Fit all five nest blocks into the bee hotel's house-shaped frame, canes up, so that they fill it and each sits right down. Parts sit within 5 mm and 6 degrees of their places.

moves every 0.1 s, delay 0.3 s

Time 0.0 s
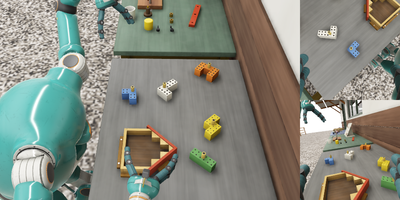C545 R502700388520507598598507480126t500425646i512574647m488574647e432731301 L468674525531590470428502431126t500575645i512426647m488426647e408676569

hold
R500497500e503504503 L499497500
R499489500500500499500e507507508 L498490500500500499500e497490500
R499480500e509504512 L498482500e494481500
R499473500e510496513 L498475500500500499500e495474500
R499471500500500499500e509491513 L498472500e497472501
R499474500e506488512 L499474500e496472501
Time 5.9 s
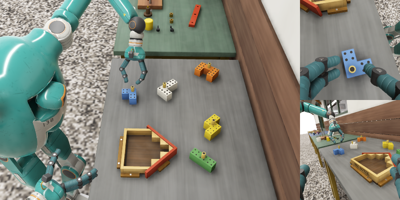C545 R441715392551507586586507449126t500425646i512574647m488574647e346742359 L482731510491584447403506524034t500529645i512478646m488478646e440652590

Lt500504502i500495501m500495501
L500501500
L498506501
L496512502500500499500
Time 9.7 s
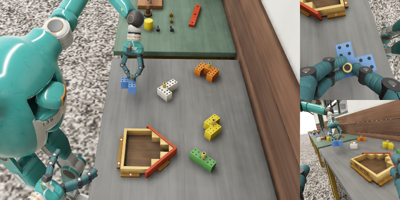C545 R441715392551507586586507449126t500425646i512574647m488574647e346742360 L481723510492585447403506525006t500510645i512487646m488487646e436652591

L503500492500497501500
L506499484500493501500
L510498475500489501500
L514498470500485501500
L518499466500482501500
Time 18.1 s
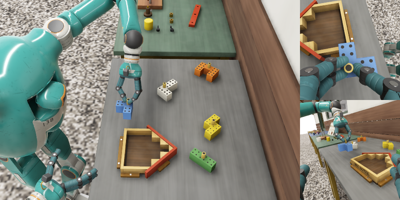C545 R441715392551507586586507449126t500425646i512574647m488574647e346742359 L480722471491584447403504523005t500512645i512490647m488489646e468659573

L511499484500481501500
L511499484500481501500
L511500484500481501500
L511500484499481501500
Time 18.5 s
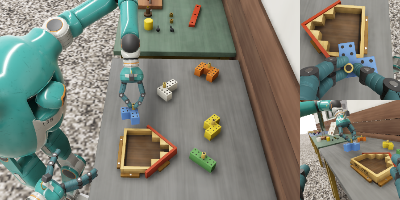C545 R441715392551507586586507449126t500425646i512574647m488574647e346742360 L485722464504584447400502495005t500512645i512490647m488489646e472658567

L511500484499481501500
L511499484499481501500
L511499483499482501500
L511499483500482501500
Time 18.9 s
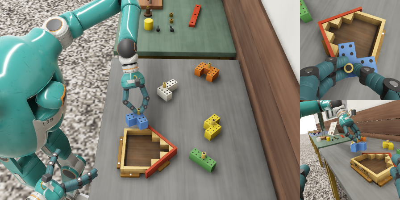C545 R441715392551507586586507449126t500425646i512574647m488574647e346742360 L490722457517585450405501469005t500512645i512490647m488489646e478659559

L510500483500481501500e512499471
L510500483499481500500
L510499483499481500500
L509499483499482501500
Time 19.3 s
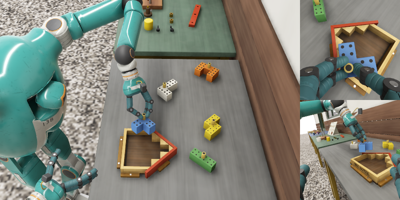C545 R441715392551507586586507449126t500425646i512574647m488574647e346742360 L495722450529585456417499445005t500512645i512490647m488489646e483660549

L508499482499482501500
L508501481499482501500
L508502481499481500500
L507504483499481500500
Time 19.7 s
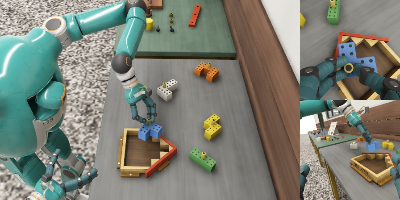C545 R441715392551507586586507449126t500425646i512574647m488574647e346742360 L500722443539585464435498424005t500512645i512490647m488489646e487660536

L506507485499483500500
L505509488499485500500
L503510493499488500500
L501509496499491500500
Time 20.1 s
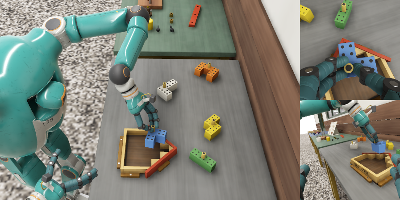C545 R441715392551507586586507449126t500425646i512574647m488574647e346742360 L504723435547585475458496409005t500512645i512490647m488489646e490662522

L500507499499493500500
L500505499499496500500
L500503500500498500500
hold
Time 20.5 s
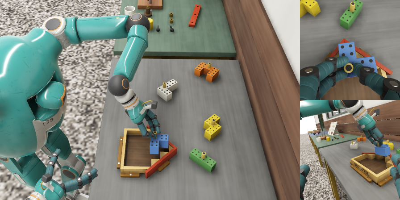C545 R441715392551507586586507449126t500425646i512574647m488574647e346742360 L505727432551585483476495403005t500512645i512490647m488489646e490665513

hold
hold
L502503500500501501500
L503506499500501502500
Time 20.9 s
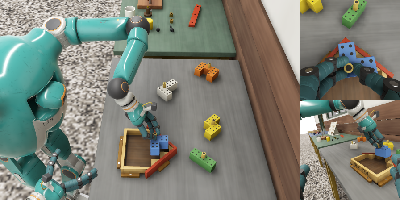C545 R441715392551507586586507449126t500425646i512574647m488574647e346742360 L505728432551585485480495402005t500512645i512490647m488489646e490666512

L502507499e500501500
L500507499e500500499
L500505500
L500505501
L500502502
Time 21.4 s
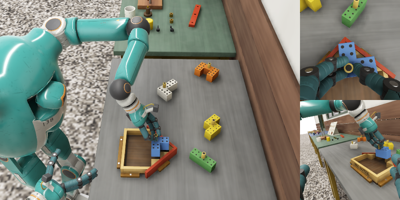C545 R441715392551507586586507449126t500425646i512574647m488574647e346742360 L506731432550586485480494402005t500512645i512490647m488489646e490667512

L500502503501500500500
L499503499505500500500
L499505495509500500500
L500504495507500500500
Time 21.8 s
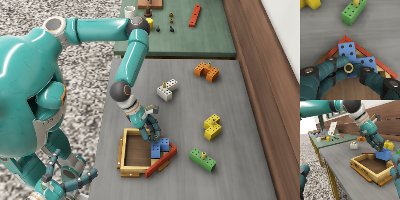C545 R441715392551507586586507449126t500425646i512574647m488574647e346742360 L506732432550585485479495402005t500512645i512490647m488489646e490667512

L500502498503500500500
hold
hold
L501502499501500500500
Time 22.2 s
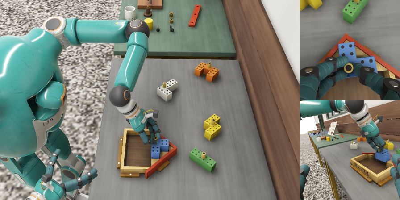C545 R441715392551507586586507449126t500425646i512574647m488574647e346742360 L506734431550587492479503402005t500512645i512490647m488489646e490667507

L501506498502500499500
L501510498502500499500
L502510499
L502509500
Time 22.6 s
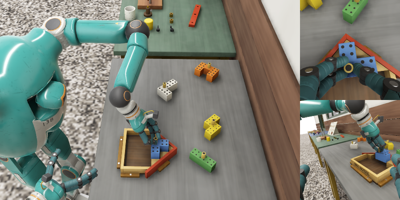C545 R441715392551507586586507449126t500425646i512574647m488574647e346742360 L506734431550587493479504402005t500512645i512490647m488489646e490667506

L501507500
L500505500
hold
hold
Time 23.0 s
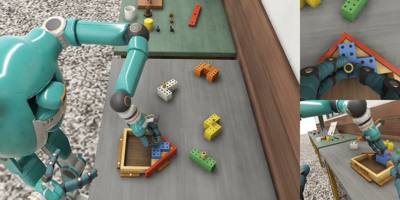C545 R441715392551507586586507449126t500425646i512574647m488574647e346742360 L507738431550586495479506402005t500512645i512490647m488489646e490669504

L500500500t500491497i500507498m500507498
Lt500497499i500502499m500502499
L500499500t500501500i500499500m500499500
Lt500502500i500498500m500498500
L500499500t500503500i500497500m500497500
L500497500t500504500i500496500m500496500
L500492500t500511500i500487500m500488500
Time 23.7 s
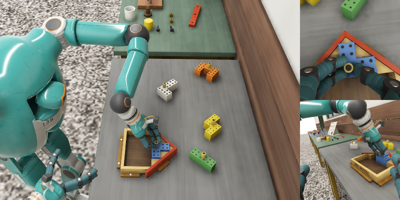C545 R441715392551507586586507449126t500425646i512574647m488574647e346742360 L507739431550586495479506402009t500514646i512488647m488487647e490670504

L500487500i500489500m500490500
L500482500
L500481500i500497500
L500487500
hold
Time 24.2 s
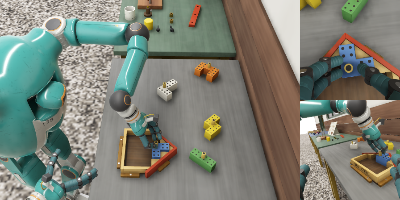C545 R441715392551507586586507449126t500425646i512574647m488574647e346742360 L507736431550586495479506402026t500522646i512479647m488479647e490668505

L500500500
hold
L500499501500501500500
L501497506500504500500
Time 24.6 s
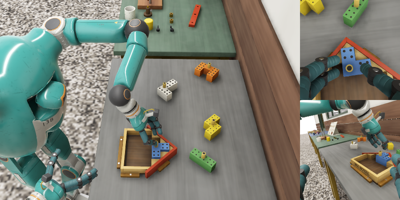C545 R441715392551507586586507449126t500425646i512574647m488574647e346742360 L507731431550586495479506402032t500525646i512476647m488476647e489665505

L502493514500507500500
L504491523500511500500
L504491530500515500500
L505492535500517500500
L506493538500518500500
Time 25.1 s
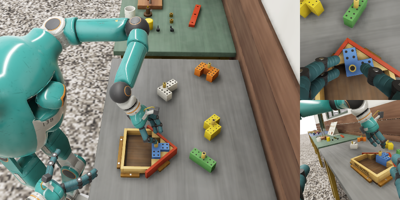C545 R441715392551507586586507449126t500425646i512574647m488574647e346742360 L507729433550586492474506404032t500525646i512476647m488476647e490664510

L506495540500519500500e488492559
L506497540500519500500e483492558
L506497540500519500500e479494556
L506497539499519500500e475495553
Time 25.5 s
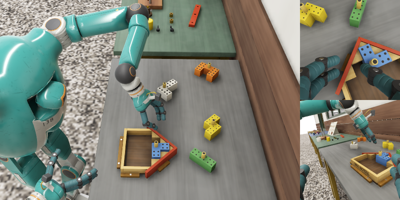C545 R441715392551507586586507449126t500425646i512574647m488574647e346742360 L509726447547586480452506413032t500525646i512476647m488476647e489661531

L506500540500519500500e472495550
L506498539500520500500
L506500539500520500500
L506501540500520500500
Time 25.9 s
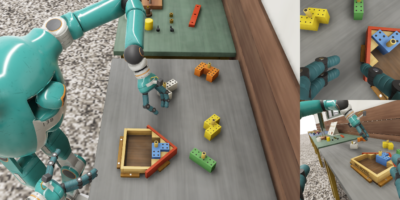C545 R441716392551507586586507449126t500425646i512574647m488574647e346742360 L511725464539586467429505429032t500525646i512476647m488476647e480659555

L506500540500520500500
L506500539500520500500
L506501538500520500500
L506502538499520500500
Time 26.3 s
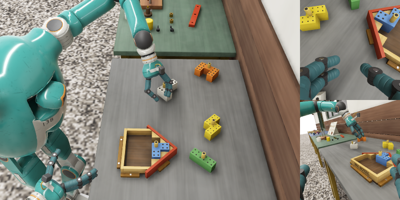C545 R441715392551507586586507449126t500425646i512574647m488574647e346742360 L513724481529585457412505452032t500525646i512476647m488476647e467657572

L506503538499520500500
L506505537499519500500
L505508533499518499500
L504511529500517499500
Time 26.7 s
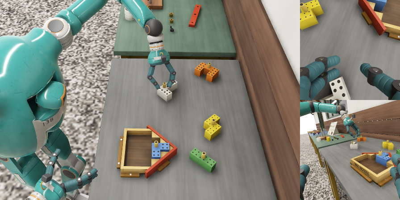C545 R441715392551507586586507449126t500425646i512574647m488574647e346742360 L515724498515585450403505478032t500525646i512476647m488476647e458656580

L503513521500514500500
L503514513500511500500
L502513507500507500500
L500509502500505500500
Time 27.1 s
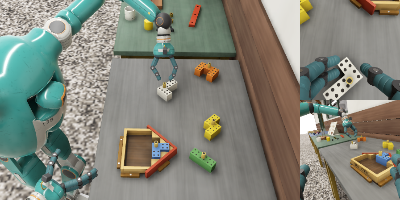C545 R441715392551507586586507449126t500425646i512574647m488574647e346742360 L517728512502585447400505504032t500525646i512476647m488476647e456657582

L500505500
hold
L500500500
hold
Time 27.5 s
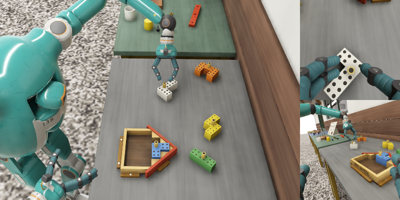C545 R441715392551507586586507449126t500425646i512574647m488574647e346742360 L518733516496584447401505516032t500525646i512476647m488476647e459660581

L500501500
L499505501501499499500
L498511502
L498514502
L499515502
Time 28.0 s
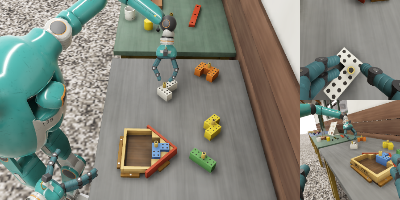C545 R441715392551507586586507449126t500425646i512574647m488574647e346742360 L518733516496585447402505517032t500525646i512476647m488476647e459660581

L499513501
L500510500
hold
hold
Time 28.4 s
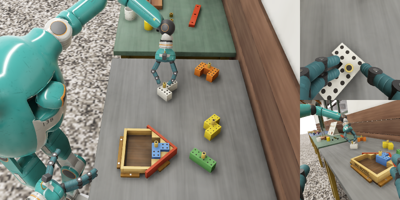C545 R441715392551507586586507449126t500425646i512574647m488574647e346742360 L517739517496585447401506516032t500525646i512476647m488476647e459661581

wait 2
L500500500t500496500i500505500m500504500
Lt500495500i500506500m500505500
Lt500495500m500505500
Lt500495500i500506500m500505500
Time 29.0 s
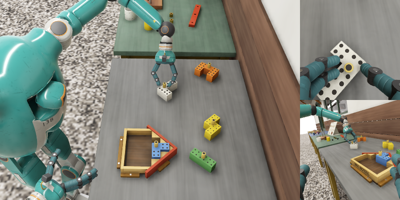C545 R441715392551507586586507449126t500425646i512574647m488574647e346742360 L517741517496585447401506516032t500525646i512476647m488476647e460662581

Lt500495500i500506500m500505500
Lt500495500i500506500m500505500
Lt500495500i500506500m500505500
Lt500495500i500506500m500505500
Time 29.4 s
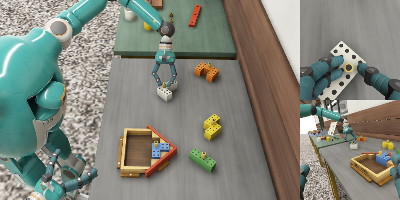C545 R441715392551507586586507449126t500425646i512574647m488574647e346742360 L517741517496585447401506516020t500519646i512483647m488481647e460662581

Lt500495500i500506500m500505500
Lt500499500i500502499m500505500
Lt500498500i500503499m500501500
Lt500494497i500506497m500504498
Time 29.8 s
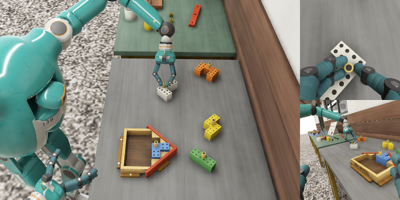C545 R441715392551507586586507449126t500425646i512574647m488574647e346742360 L517741517496585447401506516009t500514646i512489648m488487647e460662581

Lt500489495i500509496m500506497
Lt500487494i500511495m500509496
L500499500
L500494500
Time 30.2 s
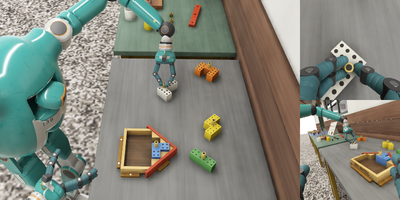C545 R441715392551507586586507449126t500425646i512574647m488574647e346742360 L517741517496585447401506516007t500513646i512490647m488488647e460662581

L500487500i500510496
L500478500
L499471500
L499469500
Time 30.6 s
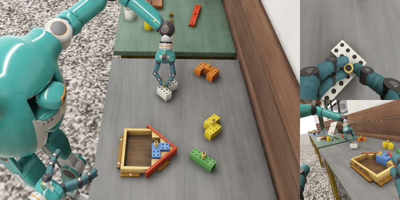C545 R441715392551507586586507449126t500425646i512574647m488574647e346742360 L517740517496585447401506516005t500512645i512490647m488489646e459662581

L500472500
L500481500500500500500
L500489500
L499495500
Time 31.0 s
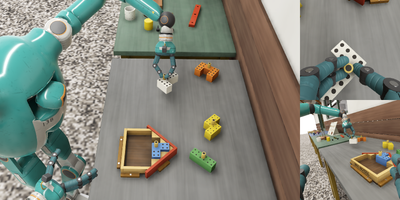C545 R441715392551507586586507449126t500425646i512574647m488574647e346742360 L517728517497585447401506516005t500512645i512490647m488489646e457658582

L500498500
hold
hold
L498497496500496500500
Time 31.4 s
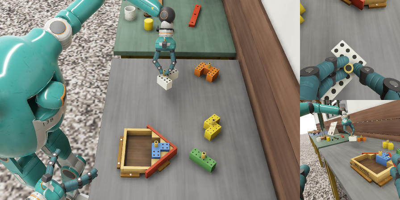C545 R441715392551507586586507449126t500425646i512574647m488574647e346742360 L517724517497585447401506516005t500512645i512490647m488489646e456657583

L497493490500492500500
L496488484500488499500
L495487479501485499500
L494487476501482500500
L493489473501481500500
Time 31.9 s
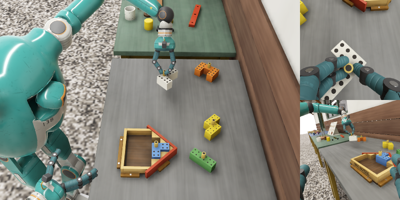C545 R441715392551507586586507449126t500425646i512574647m488574647e346742360 L516722515500585447401506510005t500512645i512490647m488489646e455656583

L493490471501480499500
L492492470501480500500
L492493470500480500500
L493495470501480500500
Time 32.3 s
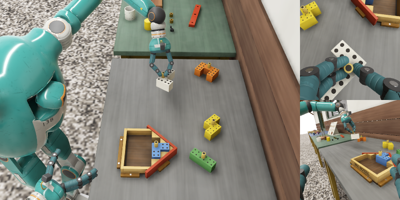C545 R441715392551507586586507449126t500425646i512574647m488574647e346742360 L514717505513586450401507486005t500512645i512490647m488489646e453655584

L493495469501480500500
L493496469501479500500
L493497469500479500500
L493497469500480500500
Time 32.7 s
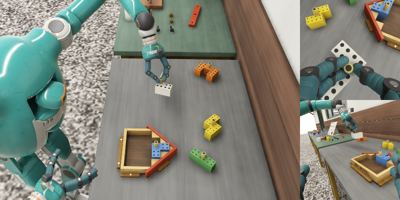C545 R441715392551507586586507449126t500425646i512574647m488574647e346742360 L511714492527586457409508459005t500512645i512490647m488489646e458655580

L493498469500480500500
L493498468501480500500
L493499468501480500500
L493500469501480500500
